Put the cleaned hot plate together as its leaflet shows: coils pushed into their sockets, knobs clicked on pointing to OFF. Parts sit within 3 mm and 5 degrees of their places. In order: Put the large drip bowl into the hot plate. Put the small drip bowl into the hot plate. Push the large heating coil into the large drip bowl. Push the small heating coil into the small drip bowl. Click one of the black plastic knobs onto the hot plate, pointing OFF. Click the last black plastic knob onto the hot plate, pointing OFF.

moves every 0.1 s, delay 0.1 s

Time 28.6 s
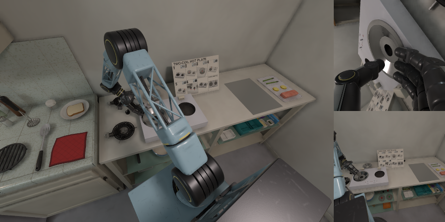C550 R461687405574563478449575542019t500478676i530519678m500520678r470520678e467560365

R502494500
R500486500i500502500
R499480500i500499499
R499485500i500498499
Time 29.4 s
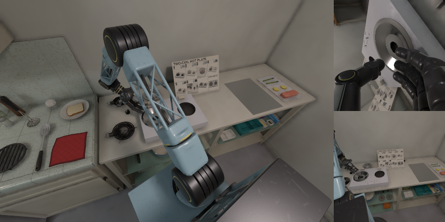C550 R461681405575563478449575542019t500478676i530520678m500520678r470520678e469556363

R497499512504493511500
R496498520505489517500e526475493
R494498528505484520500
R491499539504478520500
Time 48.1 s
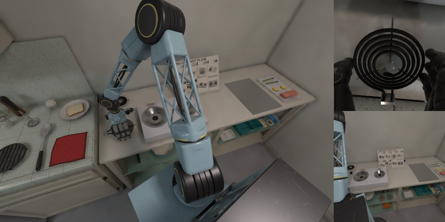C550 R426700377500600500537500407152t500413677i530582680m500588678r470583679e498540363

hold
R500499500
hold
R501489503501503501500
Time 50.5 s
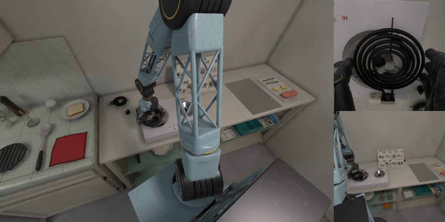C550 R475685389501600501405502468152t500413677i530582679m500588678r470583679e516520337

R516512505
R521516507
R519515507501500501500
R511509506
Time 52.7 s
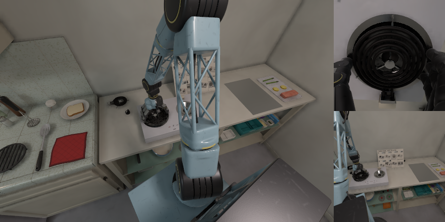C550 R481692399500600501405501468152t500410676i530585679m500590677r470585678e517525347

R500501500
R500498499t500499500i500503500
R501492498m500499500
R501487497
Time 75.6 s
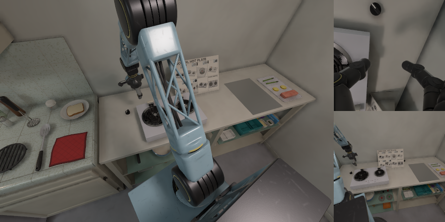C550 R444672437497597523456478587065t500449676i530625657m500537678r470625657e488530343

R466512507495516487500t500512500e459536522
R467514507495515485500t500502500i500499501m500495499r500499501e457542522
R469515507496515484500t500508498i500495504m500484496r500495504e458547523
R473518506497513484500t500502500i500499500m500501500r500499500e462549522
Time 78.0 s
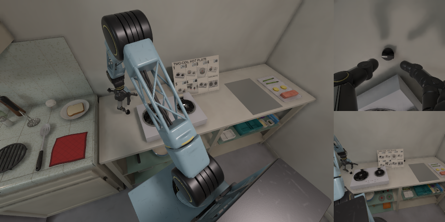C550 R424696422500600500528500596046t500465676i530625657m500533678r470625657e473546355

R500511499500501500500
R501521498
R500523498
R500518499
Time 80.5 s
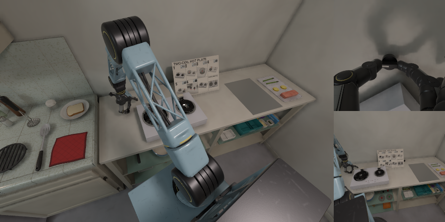C550 R424704421500600500529500596027t500474675i530614666m500525677r470614666e471550358

R500487500i500492505r500492505
Ri500492505r500492505
Ri500492505r500492505
Ri500492504r500492504
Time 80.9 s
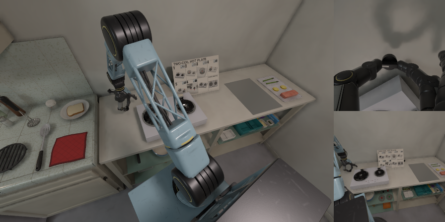C550 R424698421500600500529500596027t500474675i530604672m500525677r470604672e473546356

R501498500
R505489498502500502500
R511479495504498503500i500497501r500497501
R523473489508496505500
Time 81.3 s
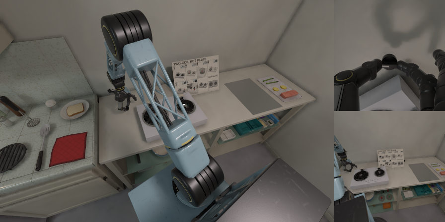C550 R425696420499600501529499596027t500474675i530596676m500525677r470596676e474545354

R533474485511494506500
R545477481514491507500
R552480478514490506500
R556484476512490503500
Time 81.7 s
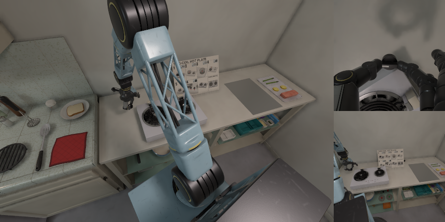C550 R437686415490598516521487597027t500474675i530594676m500525677r470594676e488530343

R556488476509490500500
R556491476506490497500
R556493477503489494500
R556495477502489493500
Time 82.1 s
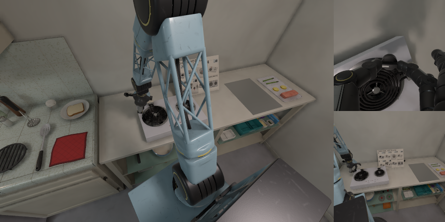C550 R458681407484595527509474596027t500474675i530594676m500525677r470594676e505519331

R556497477501490493500
R557498478499490492500
R557499479496490492500
R554501481492490492500e518496490
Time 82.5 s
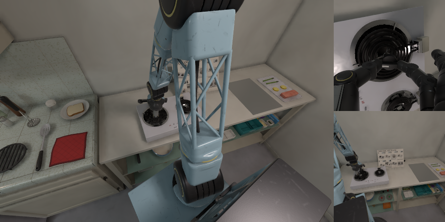C550 R485679396489595528488471595027t500474675i530594676m500525677r470594676e516513322

R554503480489490491500
R548504481488490493500
R543506483487492494500
R535508487488494496500
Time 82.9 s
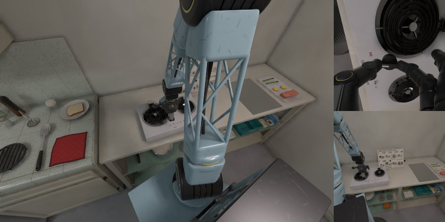C550 R506679388496599515472484595027t500474675i530594676m500525677r470594676e524512319

R524509492490495498500
R514507496494497499500
R506504498
hold
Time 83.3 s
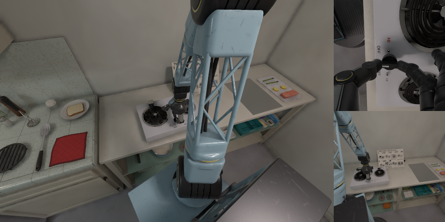C550 R517683383498600501464498593027t500474675i530594676m500525677r470594676e528514324

R499500500500500499500
hold
hold
R499500499
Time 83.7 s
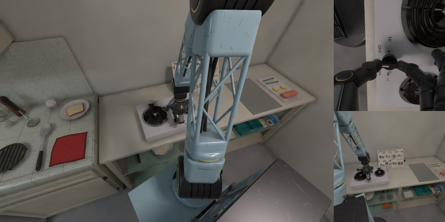C550 R518683383499600501464499593027t500474675i530594676m500525677r470594676e528514325

R493505497
R487511495
R489513496
R494511498
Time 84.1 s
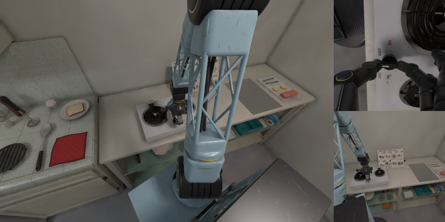C550 R515685382499600501464499593027t500474675i530594676m500525677r470594676e526515327

R498510499
R500510499
R500507500
hold
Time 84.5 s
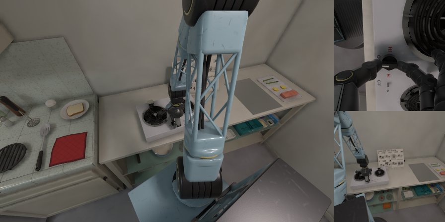C550 R514690382499600501464499593027t500474675i530595676m500525677r470594676e525516331

hold
R500504501
R500507501
R500509500
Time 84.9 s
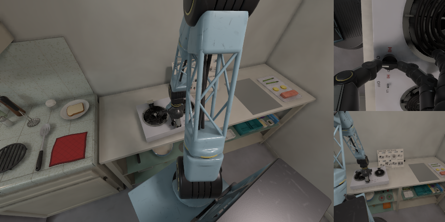C550 R514690382498600502464497593027t500474675i530595676m500525677r470594676e526517332

R500510500
R500510501498500499500
hold
R499505501
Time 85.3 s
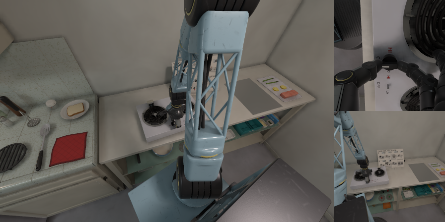C549 R514691382497600504464496593027t500475675i530596675m500525677r470594676e526517333

R499501501
R500498501
R500496501
R500496501
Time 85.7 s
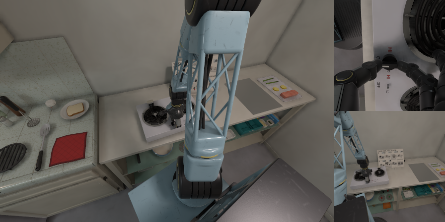C550 R514690382497600503464497593027t500474675i530596675m500525678r470594676e526516332

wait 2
R500498500t500512496i500499500m500482493
R500500500t500501500i500501500m500499500
Rt500499500i500501500m500501500
R500499501i500500501
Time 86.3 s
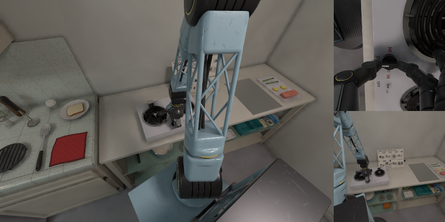C550 R514690382498600502464497593030t500473676i530596675m500526678r470594676e526517332

R500493501t500499499i500499500m500500499
R500486500m500500499
R500483499t500496500i500501499m500505500r500502499
R500485499t500493500i500514492m500507500r500515492
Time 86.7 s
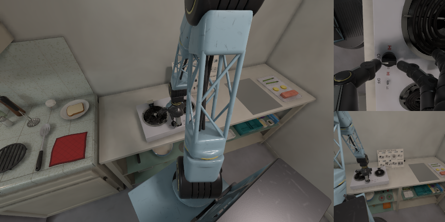C550 R514686382498600502464498593032t500471675i530595675m500527678r470594676e526515329

R500492500i500520489r500517491
Ri500517490r500517490
R500500500i500513491r500515489
Ri500511492r500513490
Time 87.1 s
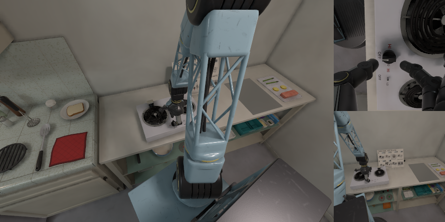C550 R514683382499600501464498593045t500465675i530614665m500533678r470612667e526514324

R500497500i500509493r500510492
R503487501501498500500
R508473503503496499500r500503498
R521462507506493498500
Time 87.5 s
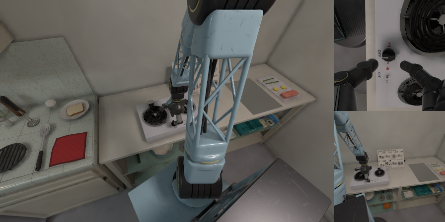C550 R515680382499600502462497592046t500464675i530624658m500533678r470623658e527513321

R533458511509489498500
R544461516510484496500
R552467519511481494500
R556474522510480492500
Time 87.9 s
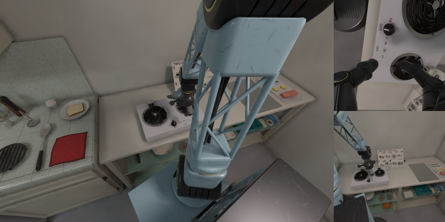C550 R526665387500599514448488585046t500464675i530624657m500533678r470625657e529508303

R559478523508479491500
R560482524506479489500
R561486524504479489500
R561489525501479488500
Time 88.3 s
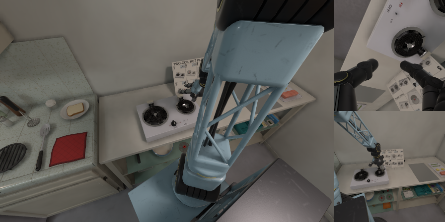C550 R553654398505596527421487560046t500464675i530624657m500533678r470625657e531507297

R562491525499479488500
R562494525498479489500
R562496525498479489500
R562498526497479489500
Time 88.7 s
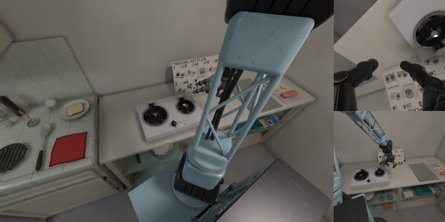C550 R580651409510595528405501532046t500464675i530624657m500533678r470625657e537509307

R562499525497479489500
R562501525497479489500e532512527
R562503525496479490500
R561506526496479490500
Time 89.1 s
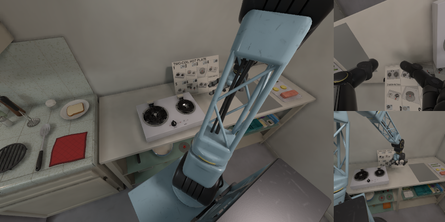C550 R606651420515595528401516501046t500464675i530624657m500533678r470625657e549514319

R560509526496479490500
R560512525496479490500
R559515524496480491500
R554521522497482492500
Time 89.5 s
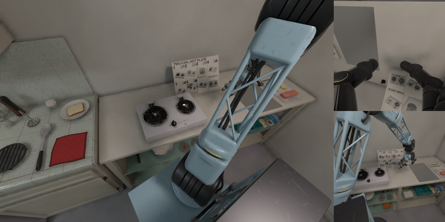C550 R628654430518595527407526473046t500464675i530624657m500533678r470625657e565522331

R545526519499484492500
R530527513500489494500
R515523507500494496500
R504513503
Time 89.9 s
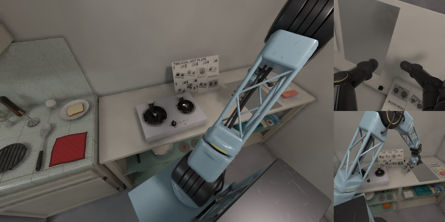C550 R648665438521594528420533450046t500464675i530624657m500533678r470625657e580533339

R500505501
hold
hold
hold
hold
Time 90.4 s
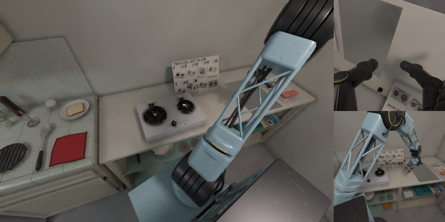C550 R649668438522593528420534450046t500464675i530624657m500533678r470625657e582535341

R499499500
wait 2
R499500500
hold
R500501501501501501500
R500506505503506503500
R500511511505513506500
